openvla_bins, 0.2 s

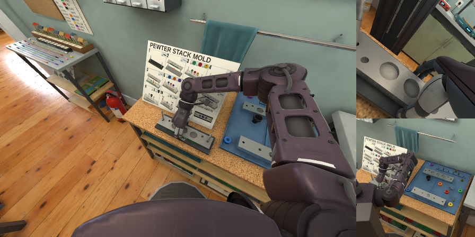R 23 54 551, 4 60 80, -49 71 -50, 65, tips 13 0 105, 20 78 105, 5 78 106, -9 34 52, -18 33 47. Base. Camera 510, 0 -57 -82

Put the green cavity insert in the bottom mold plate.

128 128 128 128 128 128 201 128 129 128 128 128 128 128 128 128 128 128 129 128 128 129 128 128 128
